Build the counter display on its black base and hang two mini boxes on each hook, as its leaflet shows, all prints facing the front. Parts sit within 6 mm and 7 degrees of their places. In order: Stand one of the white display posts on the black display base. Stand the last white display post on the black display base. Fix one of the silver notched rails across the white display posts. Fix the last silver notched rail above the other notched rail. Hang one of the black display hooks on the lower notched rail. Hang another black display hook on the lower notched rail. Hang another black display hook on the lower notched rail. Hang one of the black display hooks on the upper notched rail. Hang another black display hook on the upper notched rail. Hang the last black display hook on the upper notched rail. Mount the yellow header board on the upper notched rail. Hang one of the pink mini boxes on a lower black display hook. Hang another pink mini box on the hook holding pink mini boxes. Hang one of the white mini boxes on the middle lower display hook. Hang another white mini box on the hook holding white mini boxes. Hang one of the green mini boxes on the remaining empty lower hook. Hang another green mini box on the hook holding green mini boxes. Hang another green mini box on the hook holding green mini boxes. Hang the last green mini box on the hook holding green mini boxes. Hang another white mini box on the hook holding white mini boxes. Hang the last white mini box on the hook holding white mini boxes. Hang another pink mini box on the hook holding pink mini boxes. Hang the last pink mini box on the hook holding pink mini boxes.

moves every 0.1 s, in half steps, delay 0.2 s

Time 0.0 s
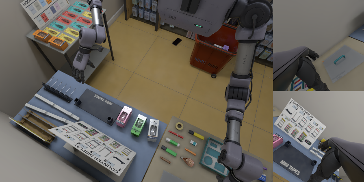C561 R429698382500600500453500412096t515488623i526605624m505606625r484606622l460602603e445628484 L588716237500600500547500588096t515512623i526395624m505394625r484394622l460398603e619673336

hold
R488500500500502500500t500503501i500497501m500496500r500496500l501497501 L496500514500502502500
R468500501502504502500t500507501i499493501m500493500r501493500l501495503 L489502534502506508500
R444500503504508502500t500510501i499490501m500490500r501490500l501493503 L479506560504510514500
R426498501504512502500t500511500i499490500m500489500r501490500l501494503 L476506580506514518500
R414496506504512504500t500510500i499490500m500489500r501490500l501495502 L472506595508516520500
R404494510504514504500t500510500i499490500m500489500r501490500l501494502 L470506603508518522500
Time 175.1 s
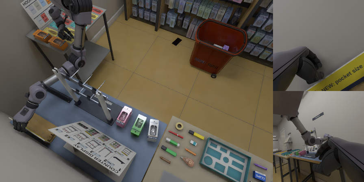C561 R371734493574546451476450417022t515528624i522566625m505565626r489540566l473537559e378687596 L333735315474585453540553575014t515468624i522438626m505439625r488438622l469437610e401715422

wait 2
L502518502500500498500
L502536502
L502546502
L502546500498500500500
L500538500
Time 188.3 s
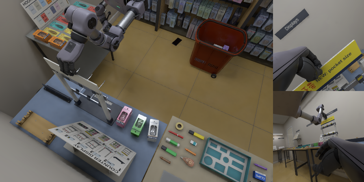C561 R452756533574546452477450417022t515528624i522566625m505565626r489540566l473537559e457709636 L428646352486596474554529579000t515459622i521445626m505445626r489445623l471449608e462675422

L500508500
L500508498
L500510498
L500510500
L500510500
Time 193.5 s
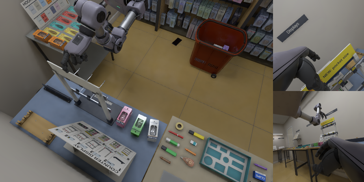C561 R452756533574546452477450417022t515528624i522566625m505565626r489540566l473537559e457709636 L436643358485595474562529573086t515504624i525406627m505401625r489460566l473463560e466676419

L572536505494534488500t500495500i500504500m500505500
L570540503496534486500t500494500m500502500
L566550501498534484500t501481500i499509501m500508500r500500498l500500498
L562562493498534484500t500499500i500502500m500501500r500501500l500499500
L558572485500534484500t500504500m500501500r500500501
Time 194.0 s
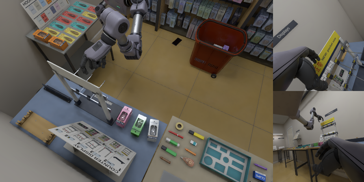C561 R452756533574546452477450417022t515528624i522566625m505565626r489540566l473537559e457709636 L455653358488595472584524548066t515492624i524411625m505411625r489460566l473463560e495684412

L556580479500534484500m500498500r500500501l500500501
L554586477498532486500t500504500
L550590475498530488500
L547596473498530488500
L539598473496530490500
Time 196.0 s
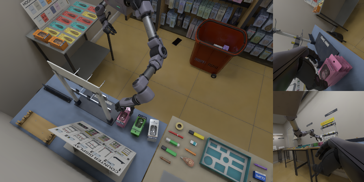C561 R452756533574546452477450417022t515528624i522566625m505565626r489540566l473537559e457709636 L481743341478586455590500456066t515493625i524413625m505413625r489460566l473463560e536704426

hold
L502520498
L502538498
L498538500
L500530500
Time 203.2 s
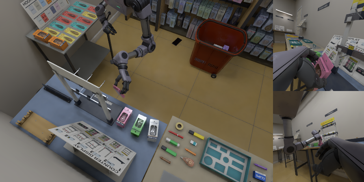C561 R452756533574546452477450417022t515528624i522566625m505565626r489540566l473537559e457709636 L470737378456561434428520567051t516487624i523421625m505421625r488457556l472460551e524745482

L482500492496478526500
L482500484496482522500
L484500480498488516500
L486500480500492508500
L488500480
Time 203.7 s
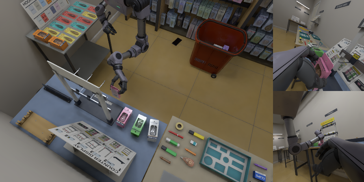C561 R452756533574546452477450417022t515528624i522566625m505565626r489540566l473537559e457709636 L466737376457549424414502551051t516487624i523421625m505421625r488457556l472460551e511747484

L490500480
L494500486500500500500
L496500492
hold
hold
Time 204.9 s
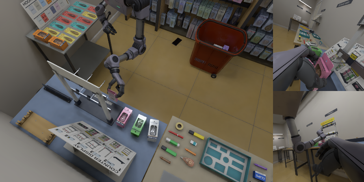C561 R452756533574546452477450417022t515528624i522566625m505565626r489540566l473537559e457709636 L462737369457549424413501549051t516487624i523421625m505421625r488457556l472460551e505746478

L494500490t500485498i500508499
L494500490
L492502484
L492504482
L492506482
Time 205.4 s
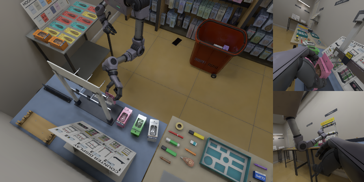C561 R452756533574546452477450417022t515528624i522566625m505565626r489540566l473537559e457709636 L459736364457551425414501550051t515487624i523422625m505421625r488457556l472460551e502745473

L490504482
L488500478
L486498474
L483498472
L486498474
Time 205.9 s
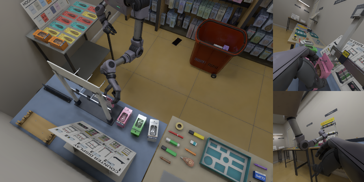C561 R452756533574546452477450417022t515528624i522566625m505565626r489540566l473537559e457709636 L456737358457551425414501550051t515487624i523422625m505421625r488457556l472460551e499743469

L486498476
L488498480
L494498488
hold
hold
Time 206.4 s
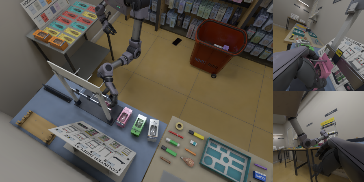C561 R452756533574546452477450417022t515528624i522566625m505565626r489540566l473537559e457709636 L452737352457550425414501550051t515487624i523422625m505421625r488457556l472460551e494741464

hold
Lt501489499i500506500m500506499
Lt500496500i500502500m500502500
Lt500501500i500499500m500499500
hold
Li500499500m500499500
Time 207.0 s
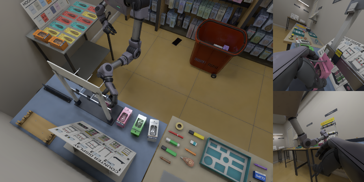C561 R452756533574546452477450417022t515528624i522566625m505565626r489540566l473537559e457709636 L452737352457551425414501550051t515487624i523421625m505421625r488457556l472460551e494741463

Lt500501500i500499500m500499500
Lt500503500i500497500m500497500
Lt500505500i501495500m500495500r500501503l500501502
Lt501503500r500502506l501502505
Lr500503507l501502506
L502500502t500499500r500502506l500501505
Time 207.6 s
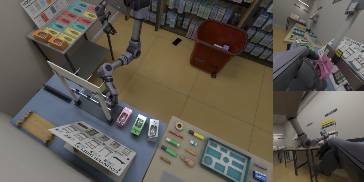C561 R452756533574546452477450417022t515528624i522566625m505565626r489540566l473537559e457709636 L452737352457551425414501550062t514492624i524416625m505416625r488458558l472461552e494741463

L510500520r500501504l500500504
L521502536t500501500i500498500m500498500l500500502
L521502538
L517500530500502498500r500500501
L512500520502508494500
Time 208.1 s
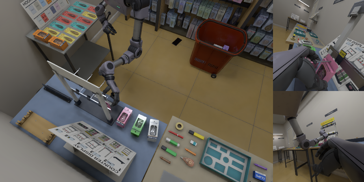C561 R452756533574546452477450417022t515528624i522566625m505565626r489540566l473537559e457709636 L455737357457551425414501550064t515493624i524414625m505413625r489460565l473462559e497742466

L514500514502512488500
L516500514504518484500
L518502512504524480500
L518504504504528476500
L516504498506528476500
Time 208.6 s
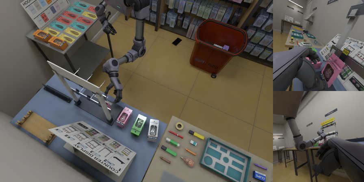C561 R452756533574546452477450417022t515528624i522566625m505565626r489540566l473537559e457709636 L459737362454557431420508560066t515494624i524413625m505413625r489460566l473462559e504744470

L514504492506528476500
L512504488504530476500
L512506486504530476500
L512506484506528476500
L510504482506528478500
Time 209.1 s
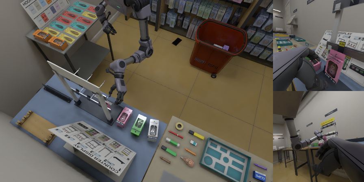C561 R452756533574546452477450417022t515528624i522566625m505565626r489540566l473537559e457709636 L463739361452570447443521579066t515494624i524413625m505413625r489460566l473462559e518742467

L510504482504530478500
L510506482504530478500
L510506482504530478500
L508504480504530478500
L510504482504530478500
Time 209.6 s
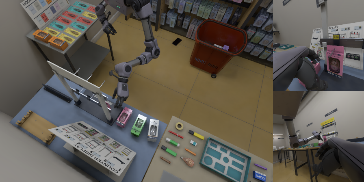C561 R452756533574546452477450417022t515528624i522566625m505565626r489540566l473537559e457709636 L466741357456582463472527592066t515494624i524413625m505413625r489460566l473462559e530736458

L512506482504530478500
L512506482502530480500
L512504484502532480500
L512504486502532480500
L512504486502532480500
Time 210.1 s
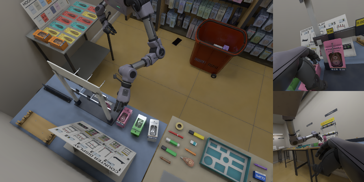C561 R452756533574546452477450417022t515528624i522566625m505565626r489540566l473537559e457709636 L469743352465591477506527596066t515494624i524413625m505413625r489460566l473462559e537728450

L514504486502532482500
L514502486502532482500
L516502486500532482500
L514502488500532484500
L514504490500534484500
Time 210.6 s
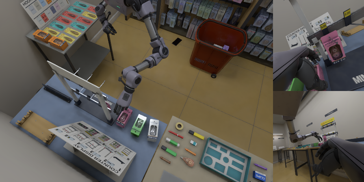C561 R452756533574546452477450417022t515528624i522566625m505565626r489540566l473537559e457709636 L473744349477596487539522589066t515494624i524413625m505413625r489460566l473462559e542720442

L514502488498534484500
L516502488498534486500
L514502492496534486500
L514502492496536488500
L514502494496536488500
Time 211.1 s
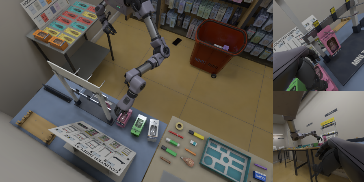C561 R452756533574546452477450417022t515528624i522566625m505565626r489540566l473537559e457709636 L477745346488599491568515572066t515494624i524413625m505413625r489460566l473462559e542713436

L512500492496536490500
L510500494496534490500
L510498496494536490500
L508498496494536492500
L506496496492536494500
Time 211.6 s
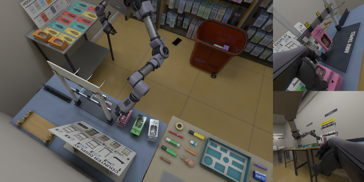C561 R452756533574546452477450417022t515528624i522566625m505565626r489540566l473537559e457709636 L480746344495599489589510544066t515494624i524413625m505413625r489460566l473462559e540709432

L504494496492536494500
L504492496492536494500
L502492494492536494500
L500490494492536496500
L498490496490536496500
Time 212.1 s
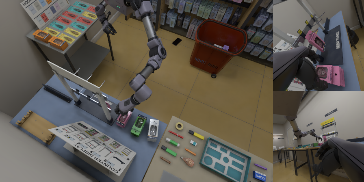C561 R452756533574546452477450417022t515528624i522566625m505565626r489540566l473537559e457709636 L482744343495598483599506510066t515494624i524413625m505413625r489460566l473462559e535707427

L498494496490534496500
L498500496490534498500
L498504496490536498500
L498512498490534498500
L498518498492528498500
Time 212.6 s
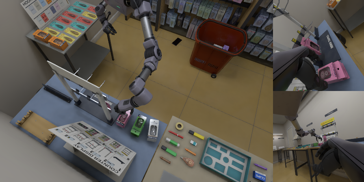C561 R452756533574546452477450417022t515528624i522566625m505565626r489540566l473537559e457709636 L481743341491597476597503476066t515494624i524413625m505413625r489460566l473462559e527704422

L500520500494520498500
L498516500496514498500
L500510500
L500504500498502500500
hold
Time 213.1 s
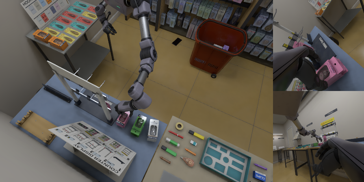C561 R452756533574546452477450417022t515528624i522566625m505565626r489540566l473537559e457709636 L481747341487595472590500456066t515494624i524413625m505413625r489460566l473462559e519702420

hold
hold
L502510498502504498500
L502520498502508498500
L498522498502508500500
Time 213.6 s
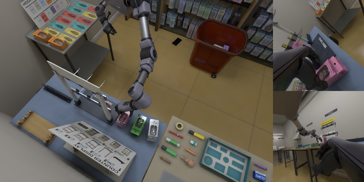C561 R452756533574546452477450417022t515528624i522566625m505565626r489540566l473537559e457709636 L481748341486595471589499455066t515494624i524413625m505413625r489460566l473462559e519702420

L500524500
L500526500
L502526502
L500514500
hold
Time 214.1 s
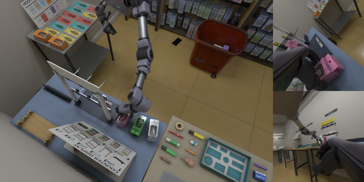C561 R452756533574546452477450417022t515528624i522566625m505565626r489540566l473537559e457709636 L481755341485595473587500451066t515494624i524413625m505413625r489460566l473462559e513700418

hold
L500500500t500498500i500502500m500502500
Lt500494500i500505500m500505500
hold
Lt500495500i500505500m500505500
Lt500496500i500505500m500505500
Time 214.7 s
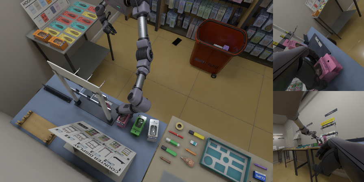C561 R452756533574546452477450417022t515528624i522566625m505565626r489540566l473537559e457709636 L481756341486595473587500451059t515490624i524416625m505416625r489460566l473462559e513700418

Lt500496500i500505500m500505500
Lt500499500i500501500m500501500
Lt500493500i500502500m500502500r500500499
Lt501487499i500504500m500504499r500500497l500500497
Lt501484498i500506499m500506498
Lt501486498i500507499r500500497
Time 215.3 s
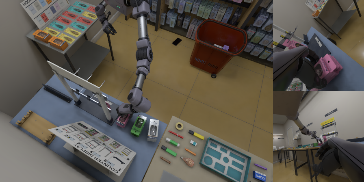C561 R452756533574546452477450417022t515528624i522566625m505565626r489540566l473537559e457709636 L481756341486595473587500451053t515487625i524420626m505420626r489460565l473462559e513700418

Lt501485498i499509499m500509498r500500497l500500498
Lt501486498l500500498
Lr500500497l500500498
hold
Lt501485498m500507499r500499497l500499498
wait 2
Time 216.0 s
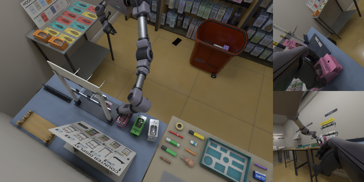C561 R452756533574546452477450417022t515528624i522566625m505565626r489540566l473537559e457709636 L481756341486595473587500452051t515486624i523421625m505421625r489460559l473462554e513700418

L500500498r500499498l500499498
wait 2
Lr500499499l500499500
hold
L500492500
L500476500
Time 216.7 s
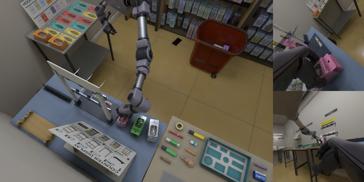C561 R452756533574546452477450417022t515528624i522566625m505565626r489540566l473537559e457709636 L481756340486595473587500452051t515486624i523421625m505421625r488458556l472460551e512699418

L500468500
L500466500500498500500
L500468500502494500500
L500466502504488500500
L500464502506480502500
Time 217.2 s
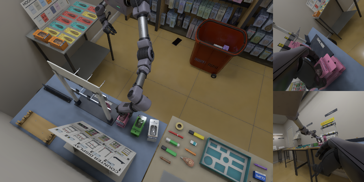C561 R452756533574546452477450417022t515528624i522566625m505565626r489540566l473537559e457709636 L481750340486595473588499452051t515486624i523421625m505421625r488457555l472460551e515700418

L500456506510472502500
L498452510512468502500
L496452516512466500500
L494456518510464500500
L492458522510464502500
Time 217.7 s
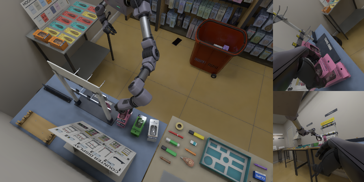C561 R452756533574546452477450417022t515528624i522566625m505565626r489540566l473537559e457709636 L481738342491597478596502472051t515486624i523421625m505421625r488457555l472460551e524701420

L490464522510464504500
L488466520510464504500
L484468520508464504500
L482470518506462504500
L482474518506464506500
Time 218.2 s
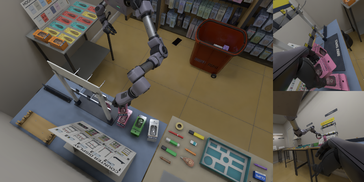C561 R452756533574546452477450417022t515528624i522566625m505565626r489540566l473537559e457709636 L479728348497599485600504506051t515486624i523421625m505421625r488457555l472460551e537701425

L482476516506464508500
L480480514504464510500
L478484512502464510500
L478486512502464512500
L478488512502464514500
